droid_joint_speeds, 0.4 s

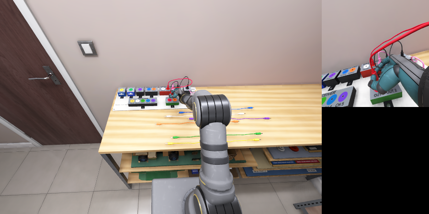R joints -5 38 -11 99 130 34 -70, 653 72 88, 39 76 -52, 89 -45 1, 1, tips 15 29 90, 15 48 91, 5 37 53. Torso joints 548. Base. Camera 20 156 645, 68 -3 -73, -4 -100 0

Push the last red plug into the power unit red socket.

[-0.02, 0.07, -0.01, -0.03, 0.08, 0.01, -0.06, 1.00, 0.000, 0.000, 0.000, 0.000, 0.000, 0.000, 0.000, 0.000, 0.000, 0.000, 0.000, 0.000, 0.000]
